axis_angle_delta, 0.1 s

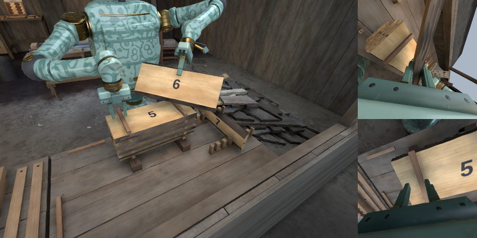R 474 -208 243, 1 0 -100, 13 99 0, 38. L 476 83 361, 42 -52 -74, 46 -58 67, 20. Base. Camera 1082 -316 671, -66 44 -61, 53 85 3

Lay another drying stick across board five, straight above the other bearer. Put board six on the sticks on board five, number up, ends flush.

right position: -2.8 -3.7 -0.1; rotation: 0.00 0.00 -1.00 15.6
left position: -0.8 -2.5 0.3; rotation: -0.64 -0.44 0.63 7.9; gripper: 0.0
base: 0.0 0.0 0.0
